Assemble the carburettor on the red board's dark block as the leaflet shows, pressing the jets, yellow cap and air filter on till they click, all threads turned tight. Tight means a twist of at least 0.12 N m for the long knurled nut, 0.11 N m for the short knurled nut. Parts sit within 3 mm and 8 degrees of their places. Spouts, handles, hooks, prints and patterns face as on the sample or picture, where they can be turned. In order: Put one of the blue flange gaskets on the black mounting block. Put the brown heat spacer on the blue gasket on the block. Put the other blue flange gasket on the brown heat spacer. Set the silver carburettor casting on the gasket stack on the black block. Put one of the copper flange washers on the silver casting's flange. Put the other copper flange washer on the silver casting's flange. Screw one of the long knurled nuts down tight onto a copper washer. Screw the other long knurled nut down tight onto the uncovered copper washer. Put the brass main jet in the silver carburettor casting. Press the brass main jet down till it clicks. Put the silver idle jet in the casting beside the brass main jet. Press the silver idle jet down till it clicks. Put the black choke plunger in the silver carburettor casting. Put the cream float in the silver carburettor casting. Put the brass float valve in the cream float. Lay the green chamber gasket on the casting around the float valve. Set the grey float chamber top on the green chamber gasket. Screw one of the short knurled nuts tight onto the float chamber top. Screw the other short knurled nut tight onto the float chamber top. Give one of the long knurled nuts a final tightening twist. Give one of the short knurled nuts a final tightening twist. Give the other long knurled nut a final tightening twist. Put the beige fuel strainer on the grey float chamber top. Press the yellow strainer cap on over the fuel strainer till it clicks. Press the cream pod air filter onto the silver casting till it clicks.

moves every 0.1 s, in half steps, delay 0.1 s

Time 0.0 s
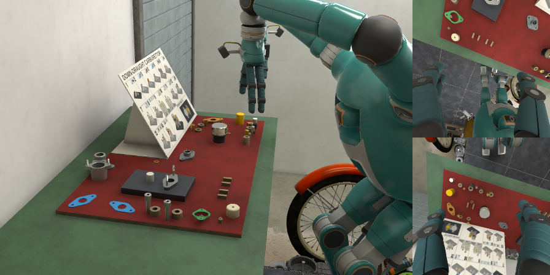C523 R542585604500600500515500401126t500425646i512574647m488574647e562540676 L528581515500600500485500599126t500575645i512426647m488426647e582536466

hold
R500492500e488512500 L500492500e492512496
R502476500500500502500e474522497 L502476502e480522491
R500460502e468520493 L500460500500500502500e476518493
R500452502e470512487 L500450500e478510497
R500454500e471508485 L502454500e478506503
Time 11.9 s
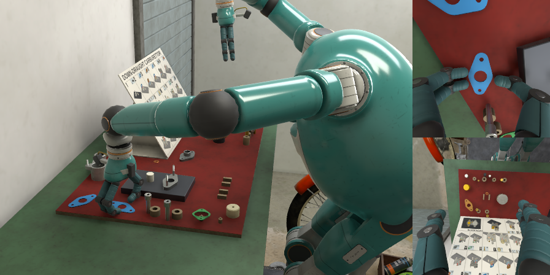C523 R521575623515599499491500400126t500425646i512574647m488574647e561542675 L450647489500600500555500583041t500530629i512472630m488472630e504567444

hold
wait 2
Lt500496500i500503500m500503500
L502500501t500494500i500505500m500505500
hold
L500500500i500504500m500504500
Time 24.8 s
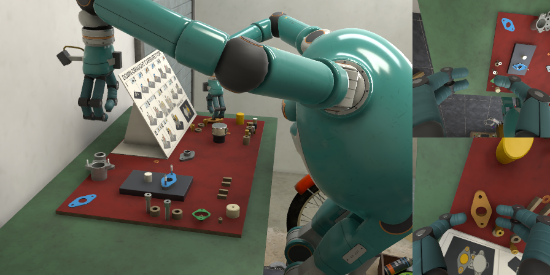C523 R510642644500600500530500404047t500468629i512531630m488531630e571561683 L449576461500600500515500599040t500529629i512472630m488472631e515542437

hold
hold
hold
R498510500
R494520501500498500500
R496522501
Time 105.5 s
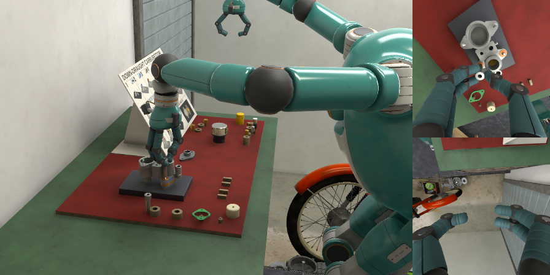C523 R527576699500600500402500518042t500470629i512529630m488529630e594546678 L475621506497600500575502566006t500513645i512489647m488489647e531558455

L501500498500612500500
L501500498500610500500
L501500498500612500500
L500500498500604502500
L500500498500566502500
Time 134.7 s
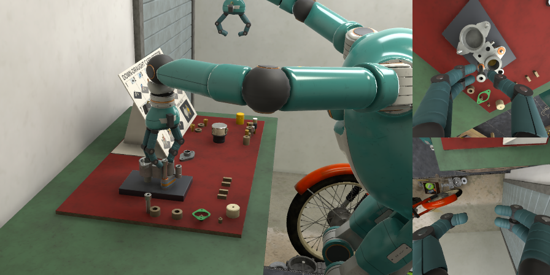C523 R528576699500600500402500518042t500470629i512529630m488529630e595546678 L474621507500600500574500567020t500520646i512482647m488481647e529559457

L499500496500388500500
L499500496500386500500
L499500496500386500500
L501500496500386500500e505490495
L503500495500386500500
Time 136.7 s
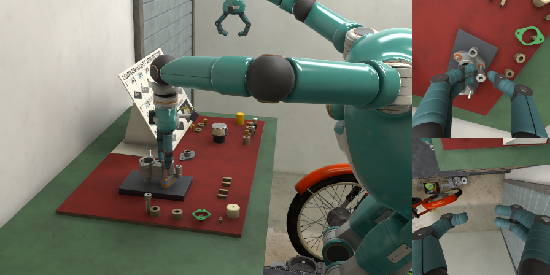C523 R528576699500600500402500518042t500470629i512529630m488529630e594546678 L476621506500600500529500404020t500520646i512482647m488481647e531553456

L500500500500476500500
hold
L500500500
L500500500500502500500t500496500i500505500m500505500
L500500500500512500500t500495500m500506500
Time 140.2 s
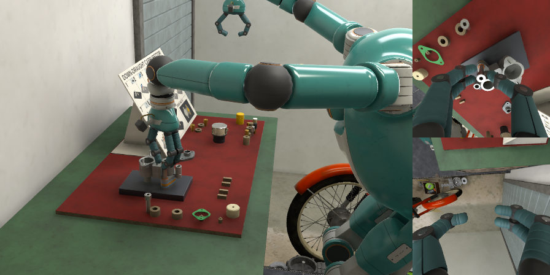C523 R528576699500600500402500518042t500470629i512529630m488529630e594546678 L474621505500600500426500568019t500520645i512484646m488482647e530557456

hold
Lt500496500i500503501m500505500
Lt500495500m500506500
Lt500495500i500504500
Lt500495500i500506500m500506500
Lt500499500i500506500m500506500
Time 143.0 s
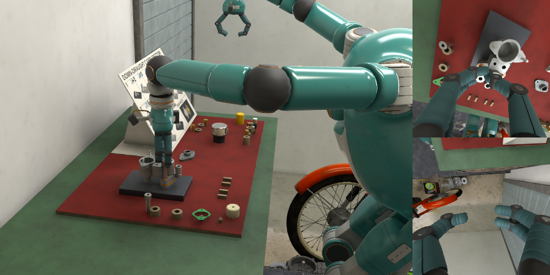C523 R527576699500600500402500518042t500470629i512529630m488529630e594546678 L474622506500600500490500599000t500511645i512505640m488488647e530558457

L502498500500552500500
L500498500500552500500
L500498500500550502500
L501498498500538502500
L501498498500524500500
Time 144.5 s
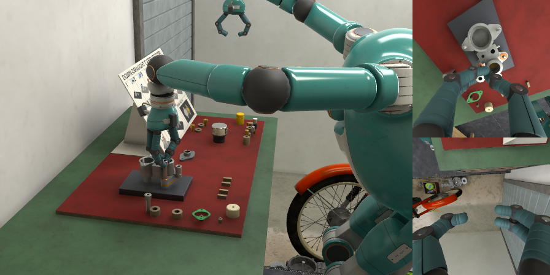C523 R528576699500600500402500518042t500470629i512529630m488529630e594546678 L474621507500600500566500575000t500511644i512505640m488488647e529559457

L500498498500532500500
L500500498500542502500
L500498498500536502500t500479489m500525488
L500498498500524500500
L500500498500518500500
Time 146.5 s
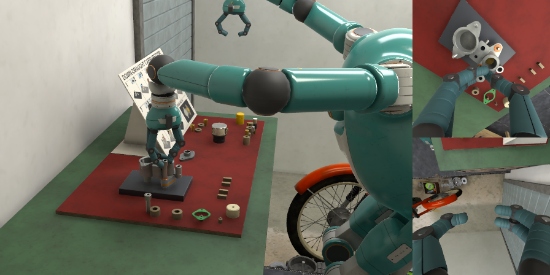C523 R528576699500600500402500518042t500470629i512529630m488529630e594546678 L475621507500600500590500544002t500514645i512503640m488485648e530560457

Lt500508501i500483505m500496500
Lt500506501i500488504m500499500
Lt500504501i500493503m500501500
Li500496501
Lt500498501
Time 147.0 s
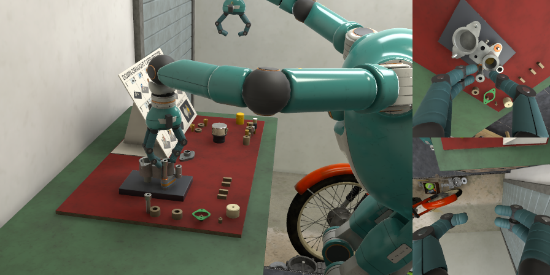C523 R528576699500600500402500518042t500470629i512529630m488529630e594546678 L475621507500600500590500544024t500524645i512484646m488481647e530560457

Lt500496500
L500498500t500495500
hold
hold
Lt500497500
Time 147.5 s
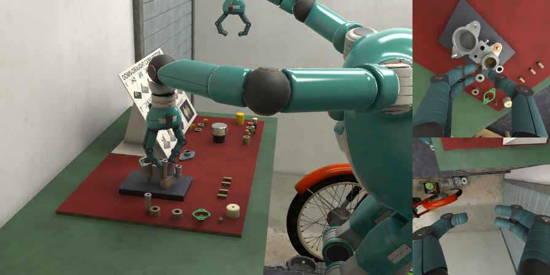C523 R528576699500600500402500518042t500470629i512529630m488529630e594546678 L475621507500600500590500544021t500521646i512482646m488481647e530560457

hold
Lt500498499
L500492498t500499499i500498501m500499500
L499476496500496500500
L505470486500486500500t500502500
L516486465500466500500
L518506448500450500500
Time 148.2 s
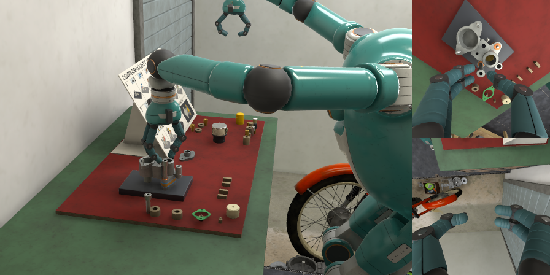C523 R528576699500600500402500518042t500470629i512529630m488529630e594546678 L475617506500600500587500549021t500519645i512481647m488481647e530558456

L512518439500442500500
L494522444500438500500
L471522449500438500500
L455524453500440498500
L451522461500446498500
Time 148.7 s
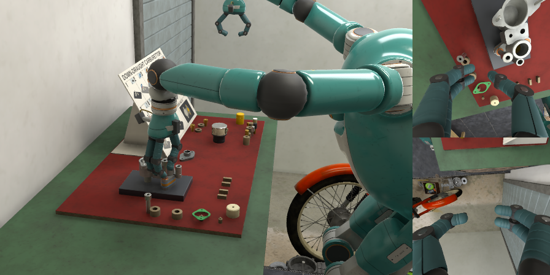C523 R528576699500600500402500518042t500470629i512529630m488529630e594546678 L475621491499600500551500586022t500520645i512481647m488480647e535558447

L458522471500460500500
L476528485500478502500
L490526494
L498514499
L500502500500500500500
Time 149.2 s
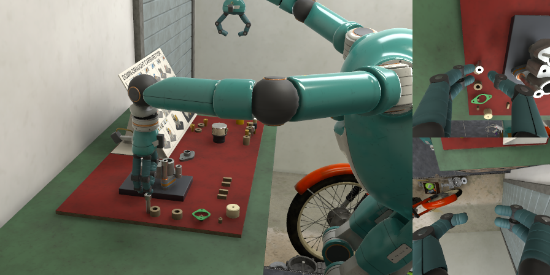C523 R528576699500600500402500518042t500470629i512529630m488529630e594546678 L467628484500600500522500598022t500520645i512481647m488480647e533563451

hold
hold
hold
L502512501
L504524501
L502528501e502502500
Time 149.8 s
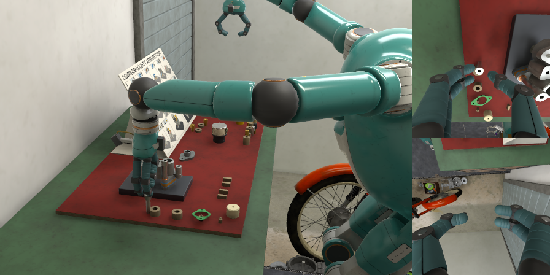C523 R528576699500600500402500518042t500470629i512529630m488529630e594546678 L467630485500600500522500598022t500520645i512481647m488480647e533563451

L500522500500500502500e498502500
L500512500
hold
L500500500
hold
Lt500496500i500505500m500505500
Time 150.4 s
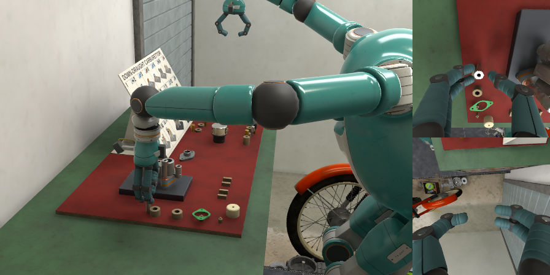C523 R528576699500600500402500518042t500470629i512529630m488529630e594546678 L467634485499600501522500598022t500520645i512481647m488480647e533564450

Lt500495500i500506500
Lm500506500
Lt500495500i500506499m500506499
Lt500495500i500506499m500506499
Li500506500m500505500
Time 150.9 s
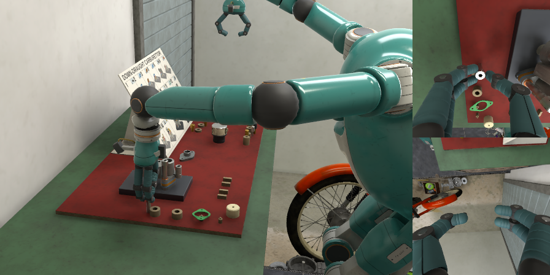C523 R528576699500600500402500518042t500470629i512529630m488529630e594546678 L467634485499600501522500598010t500515645i512487647m488487647e533564450

Lt500501500i500501500m500504500
Lt500498499i500501499m500499500
Lt500495498i500504498m500502499
Lt500492497
Lt500494498m500503499
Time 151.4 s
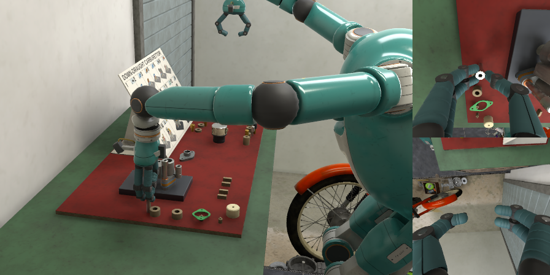C523 R528576699500600500402500518042t500470629i512529630m488529630e594546678 L467634485499600501522500598007t500513645i512488647m488489647e533564450

Li500505498m500504498
hold
hold
L500478500m500503499
L500450500t500497499i500504499m500502500
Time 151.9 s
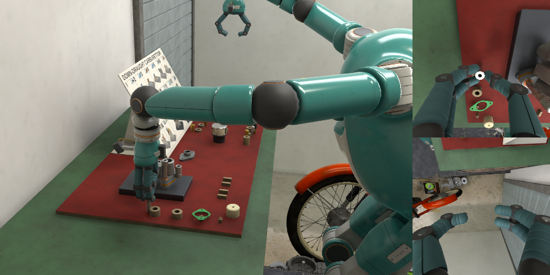C523 R528576699500600500402500518042t500470629i512529630m488529630e594546678 L467633485499600500522500598006t500512645i512488647m488490646e533564450

L500422500500498500500
L503408503500492498500m500502499
L509414510500470498500
L515434517500448500500
L520460522500438500500
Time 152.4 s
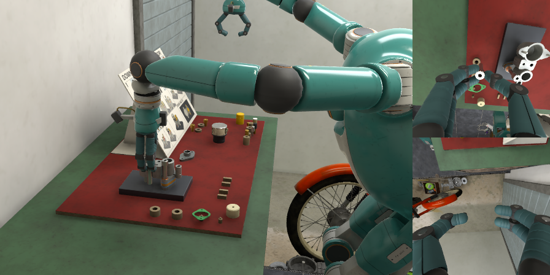C523 R528576699500600500402500518042t500470629i512529630m488529630e594546678 L468613486499600500506500600006t500513645i512488647m488489646e534556450

L520482524500434498500t500496498m500503499
L520496524500432498500
L520500524500430500500t500495498i500505498
L520500522500430500500e502488500
L520500522500432500500
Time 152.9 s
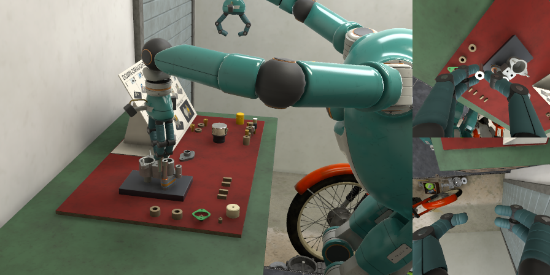C523 R528576699500600500402500518042t500470629i512529630m488529630e594546678 L474609492499600500446500584006t500513645i512488647m488490646e534553449

L520500522501432498500
L520502522501430498500
L518500524500432500500
L520500524500432500500
L520500524500432500500
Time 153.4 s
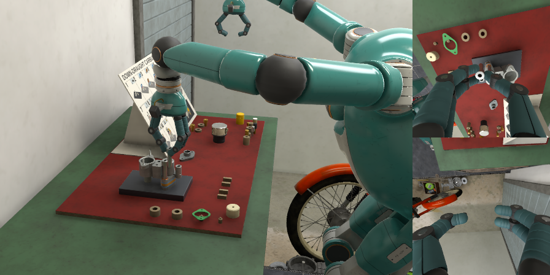C523 R528576699500600500402500518042t500470629i512529630m488529630e594546678 L479609499500600500406500535006t500512645i512489647m488490646e535551449

L520500522500430500500
L520500522501432498500e500490502
L520500522501432498500
L518498524500432500500
L516500523500430500500
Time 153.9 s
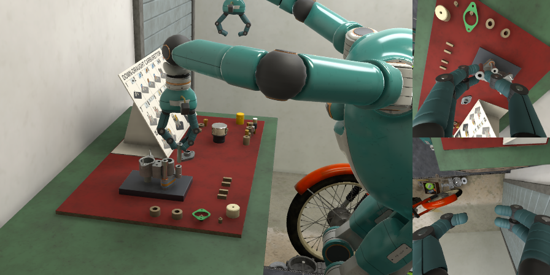C523 R528576699500600500402500518042t500470629i512529630m488529630e594546678 L485609505500600500404500472006t500512645i512489647m488490646e535550450

L510500522500430500500
L504500524500432500500
L498498525500432500500
L491498523502432500500
L485500522502432500500e489490523
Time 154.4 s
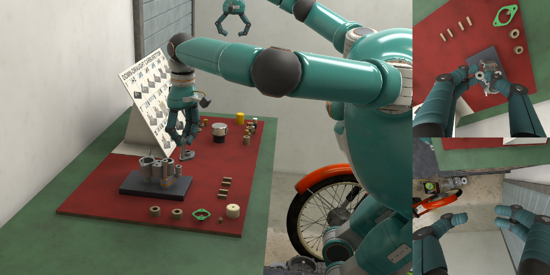C523 R528576699500600500402500518042t500470629i512529630m488529630e594546678 L486609511500600500441500419006t500512645i512489647m488490646e533549453

L481502523500432500500e487492530
L477500524500430500500
L477504522500434500500
L480514519500444500500
L485530514500456500500
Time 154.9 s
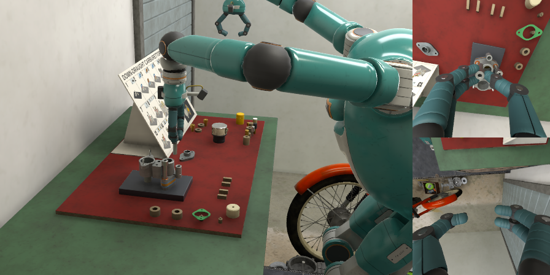C523 R528576699500600500402500518042t500470629i512529630m488529630e594546678 L480610518500600500499500400006t500512645i512489647m488490646e530548461

L492538508500474500500
L497536503
L500520500
L500506500
hold
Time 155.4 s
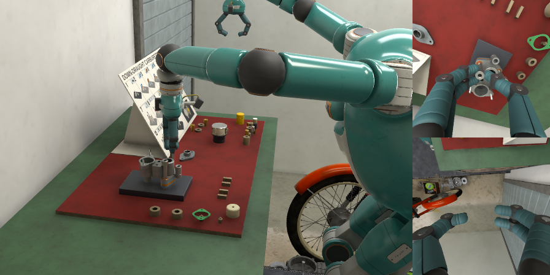C523 R528576699500600500402500518042t500470629i512529630m488529630e594546678 L479617519500600500516500401006t500512645i512489647m488490646e528552464

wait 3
L498502500500500498500
L497506503
L495508503501500498500
L495506503501500498500
L499506502
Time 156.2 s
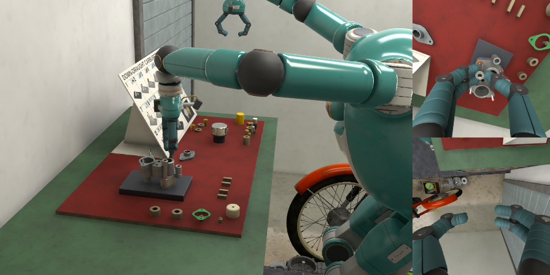C523 R528576699500600500402500518042t500470629i512529630m488529630e594546678 L478618520501600500515500401006t500512645i512489647m488490646e527553465

L500508500
L500508498
L500508500t500496499i500506497m500504498
L500508500
hold
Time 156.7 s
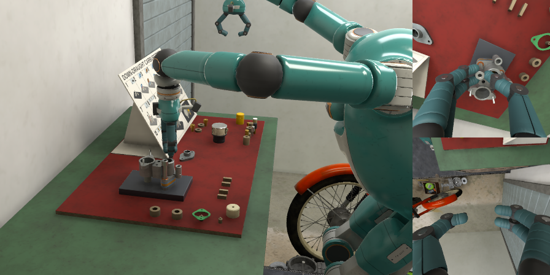C523 R528576699500600500402500518042t500470629i512529630m488529630e594546678 L478620520502600500515500401006t500513645i512489647m488490646e527554465

L500500500
hold
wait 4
L500500500500528500500
L500500500500556500500
L500500500500564500500
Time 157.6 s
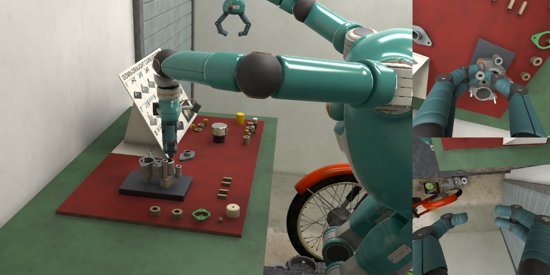C523 R528576699500600500402500518042t500470629i512529630m488529630e594546678 L478620520502600500507500400006t500513645i512489646m488490645e527554466

L500500500500560500500t500497499i500503499m500501500
L500502500500560500500
L500502500500556500500
L500502500500534500500
Lt500496499i500504499m500502499
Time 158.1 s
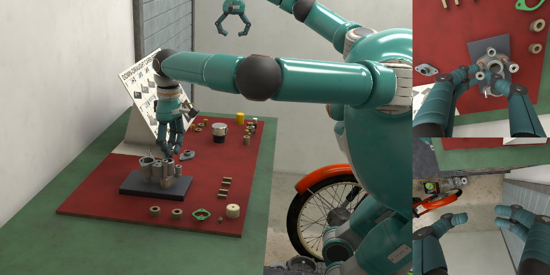C523 R528576699500600500402500518042t500470629i512529630m488529630e594546678 L477620520501600499452500412006t500513645i512489646m488490646e526555466

Lm500503499
Lt500495498i500505498
L500500500500506500500
L500500500500528500500
L500502500500554500500
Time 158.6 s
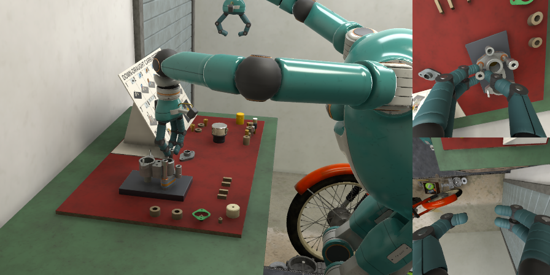C523 R528576699500600500402500518042t500470629i512529630m488529630e594546678 L477620520501600499446500416006t500513645i512489646m488490646e526556466

L500502500500582500500t500497499i500504499m500502499
L500500502500600500500
L500500502500608500500m500503499e500500500
L500502500500612500500t500496498i500505498
L502500500500612500500t500495498
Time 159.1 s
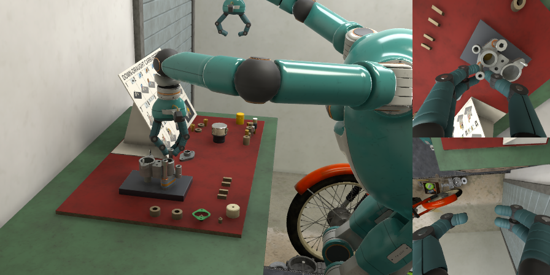C523 R528576699500600500402500518042t500470629i512529630m488529630e594546678 L477620520501600498403500477006t500513645i512489647m488490646e526557466

L502500500500610500500
L502502500500610500500
L502500500500610500500
L502500500500610500500e503498495
L502500500500610500500
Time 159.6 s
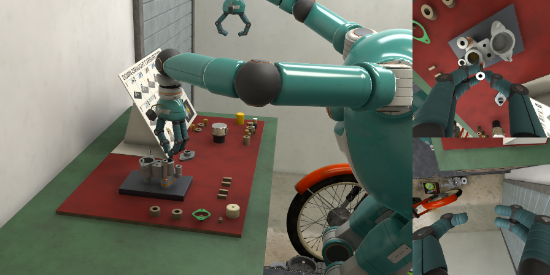C523 R528576699500600500402500518042t500470629i512529630m488529630e594546678 L478621521499600498431501572006t500513645i512489646m488490646e526558465

L501500498500610500500
L501502498502610500500
L501500498502610500500
L501500498500612500500
L500500498500610502500
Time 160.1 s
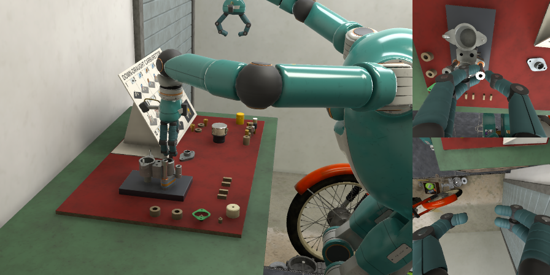C523 R528576699500600500402500518042t500470629i512529630m488529630e594546678 L478621521499600500526500596006t500513645i512489646m488491646e527559464

L500500498500610500500e501498498
L500500498500612500500
L500500498500612500500
L500500498500610500500
L500500498500610500500
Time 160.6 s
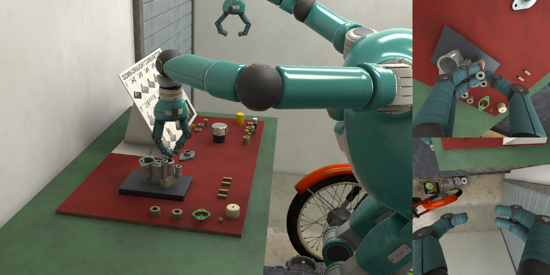C523 R528576699500600500402500518042t500470629i512529630m488529630e594546678 L478621520500600501597500526006t500513645i512489646m488491646e527560463

L500500498500610500500
L500500498500602500500
L500500498500564500500
L500500500500524500500
hold
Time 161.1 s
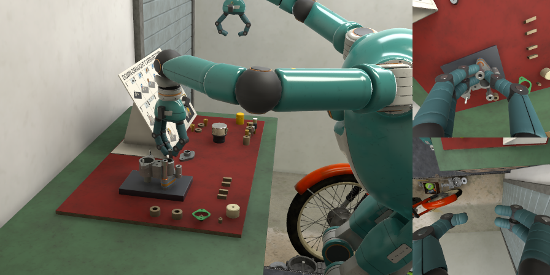C523 R528576699500600500402500518042t500470629i512529630m488529630e594546678 L478621520501600501581500441006t500513645i512489646m488490646e527561464

hold
L500500500500498500500t500496499i500504499m500502499
L500500500500494500500t500499500i500501500m500501500
L500500500500480500500t500501500i500499500m500499500
L500500502500464500500t500502500i500498500m500498500e500494500
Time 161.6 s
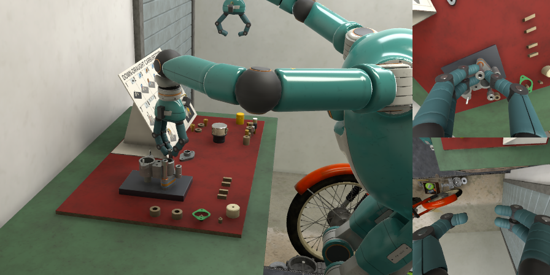C523 R528576699500600500402500518042t500470629i512529630m488529630e594546678 L478621520501600501581500442006t500513646i512488647m488490646e527561464

L501502504500432500500t500503500i500496500m500497500
L499500504500402500500t500504500i500495500m500496500
L497500505498388500500t500505500i500494500m500493500
L497500505498386500500i500496500
L497500503498386500500t500502500e500490506
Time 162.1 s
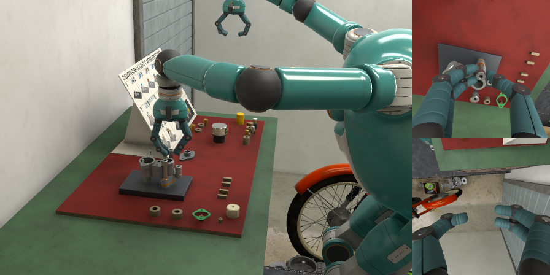C523 R528576699500600500402500518042t500470629i512529630m488529630e594546678 L478621521500600500600500508015t500518646i512484647m488485646e526560464

L494500501500388498500
L494500500500386500500
L497502497500386500500
L499500494500386500500
L499500494500386500500m500500501
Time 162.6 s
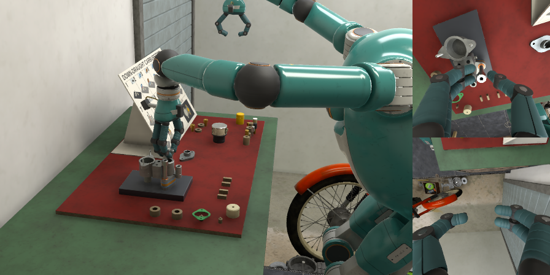C523 R528576699500600500402500518042t500470629i512529630m488529630e594546678 L477621521500600500541500591021t500520646i512482647m488481646e526559465

L501500496500386500500e501490498
L501500496500386500500
L501500496500386500500
L503502497500386500500
L503500497500386500500
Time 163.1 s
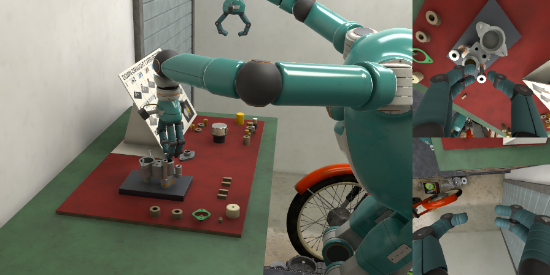C523 R528576699500600500402500518042t500470629i512529630m488529630e594546678 L477621519500600500441500580021t500520646i512482647m488481647e527558465

L503500497500384500500
L506500499500386498500
L506500500500386498500e502488500
L504500501500386500500
L504500501500386500500
